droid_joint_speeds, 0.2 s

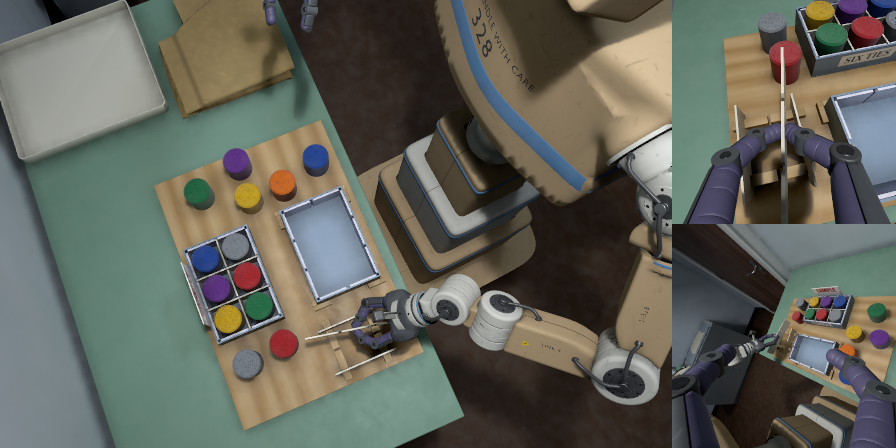R joints 59 83 -29 143 -52 13 -111, 346 -216 495, 48 69 -53, 27 -70 -66, 89, tips 0 -55 146, 0 50 147. L joints 21 43 -60 105 -6 -49 153, 439 221 121, 66 -16 -73, -25 -97 -1, 0, tips 0 6 145, 0 -7 146. Torso joints 683. Base. Camera 510 270 1315, -10 -20 -97, -89 45 0

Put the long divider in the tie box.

[-0.04, 0.02, 0.01, -0.01, 0.05, 0.01, 1.92, 0.38, 0.000, 0.027, 0.001, 0.000, 0.005, 0.001, 0.15, 0.01, -0.02, -0.08, -0.47, 0.46, -0.20, 1.00, 0.000, 0.000, 0.000, 0.000, 0.000, 0.000, 0.000, 0.000, 0.000, 0.00]
